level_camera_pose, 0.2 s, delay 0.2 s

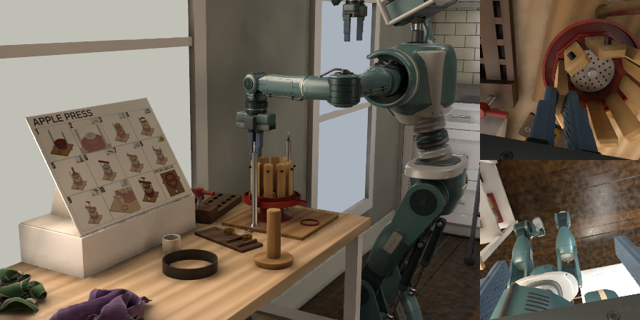R 416 78 2463, 0 100 0, 52 0 86, 110. L 46 399 1935, -1 100 1, 86 1 -52, 10. Base. Camera 601, 0 21 98, 100 0 0
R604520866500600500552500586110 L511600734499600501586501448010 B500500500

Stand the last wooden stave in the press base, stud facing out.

L512604734499600501586502449007
